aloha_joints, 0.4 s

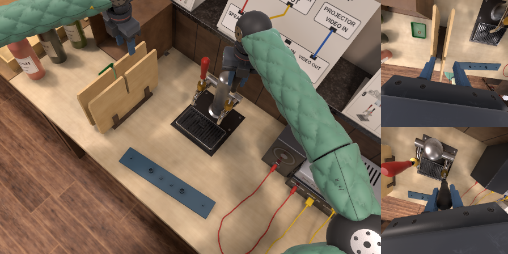R joints -52 137 63 88 117 -92 -151, 834 -306 334, -1 0 -100, 17 -99 0, 26. L joints 110 26 -89 81 -74 102 -151, 854 53 339, 0 0 -100, -46 -89 0, 44. Torso joints 573. Base. Camera 269 -274 1073, 45 7 -89, 27 -96 6
[1.916, 0.446, -1.556, 1.409, -1.292, 1.772, -2.631, 0.40, -0.903, 2.389, 1.095, 1.528, 2.036, -1.606, -2.640, 0.24, 0.573, 0.000, 0.000, 0.000]

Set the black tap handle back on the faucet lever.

[1.918, 0.448, -1.556, 1.408, -1.294, 1.775, -2.635, 0.40, -0.936, 2.377, 1.099, 1.548, 2.005, -1.573, -2.630, 0.00, 0.573, 0.000, 0.000, 0.000]
